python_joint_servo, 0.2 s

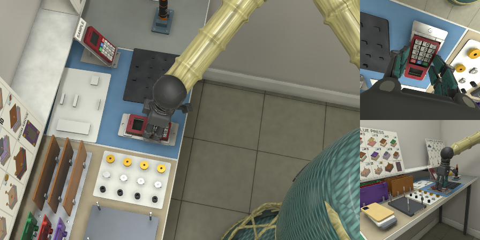R joints 103 18 66 115 83 63 -117, 603 117 843, 14 9 -99, -57 82 0, 57. Torso joints 610. Base. Camera 158 548 2245, 26 -32 -91, -70 -71 5
arm.servo_j([1.793, 0.313, 1.160, 2.013, 1.455, 1.096, -2.035])
arm.gripper.move(0.057)
torso.move(0.610)
base.move(0.000, 0.000, 0.000)

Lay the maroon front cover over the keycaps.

arm.servo_j([1.790, 0.313, 1.157, 2.012, 1.452, 1.093, -2.042])
arm.gripper.move(0.046)
